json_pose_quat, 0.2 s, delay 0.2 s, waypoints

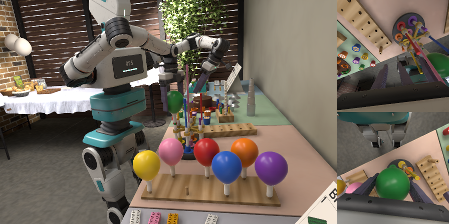R 330 75 251, -1 0 -100, 16 99 0, 98. L 366 258 293, -52 -5 -85, 10 -100 0, 35. Base. Camera 946 -825 550, -56 78 -29, 82 56 -8
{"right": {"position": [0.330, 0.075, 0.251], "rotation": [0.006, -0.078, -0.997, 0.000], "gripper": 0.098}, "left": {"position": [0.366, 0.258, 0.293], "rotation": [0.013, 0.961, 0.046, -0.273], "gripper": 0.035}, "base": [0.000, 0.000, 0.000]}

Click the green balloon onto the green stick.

{"right": {"position": [0.329, 0.073, 0.240], "rotation": [0.014, -0.076, -0.997, 0.010], "gripper": 0.087}, "left": {"position": [0.368, 0.258, 0.293], "rotation": [0.013, 0.960, 0.046, -0.274]}, "base": [-0.001, 0.000, 0.000]}
